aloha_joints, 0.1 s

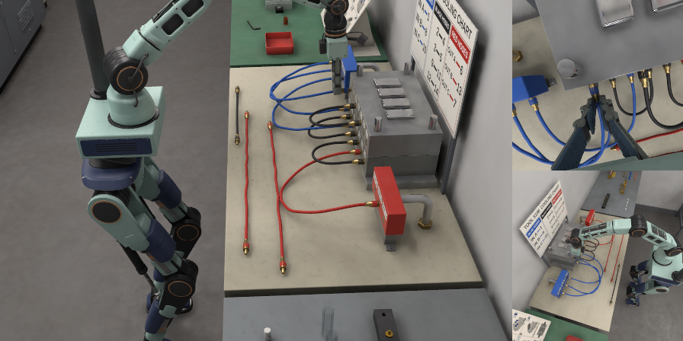R joints -23 49 -12 66 8 62 11, 648 169 137, 7 -1 -100, 0 -100 1, 10. Torso joints 387. Base. Camera 384 -1483 1095, 0 79 -61, 100 -2 -3
[-0.395, 0.849, -0.212, 1.154, 0.144, 1.088, 0.198, 0.07, 0.387, 0.000, 0.000, 0.000]

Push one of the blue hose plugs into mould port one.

[-0.380, 0.886, -0.212, 1.080, 0.143, 1.099, 0.195, 0.00, 0.387, 0.000, 0.000, 0.000]
